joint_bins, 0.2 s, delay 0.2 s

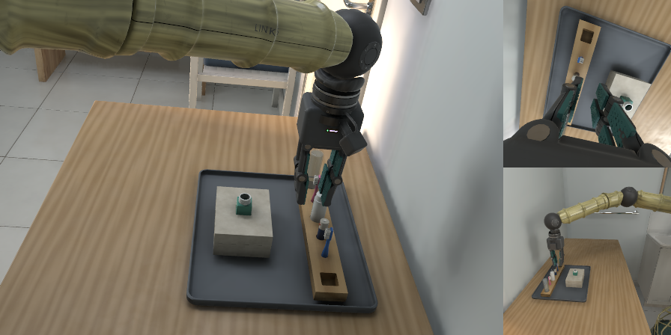R joints 103 -3 58 51 -58 -76 -55, 928 144 121, -2 0 -100, -98 -18 1, 26. Torso joints 611. Base. Camera 884 -496 582, -7 82 -57, 98 15 10

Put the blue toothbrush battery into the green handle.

126 126 128 122 129 126 125 60 128 128 128 128
